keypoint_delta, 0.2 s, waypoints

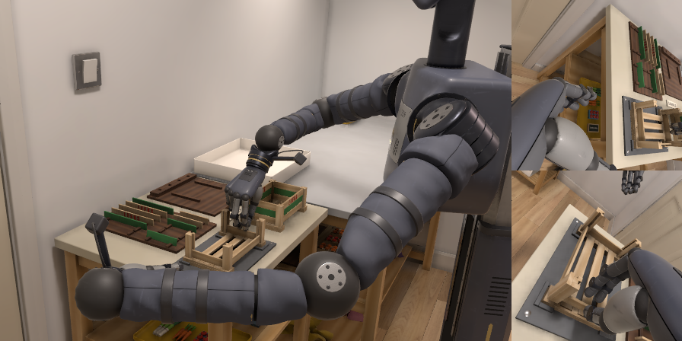R -2 552 1150, -5 100 -6, -53 -7 -84, 9, tips 14 35 125, 24 58 126, 6 59 126, -10 42 56, -22 41 51. L -163 497 812, 59 26 77, 77 -49 -42, 96, tips 15 12 123, 21 -106 124, 4 -106 125, -13 -107 122, -28 -104 102. Camera 609, 1 34 94, 100 -4 0

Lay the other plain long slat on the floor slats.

R478464510498501505493500496t501497500i500504500m500502500r500499506l501498505 L500500500
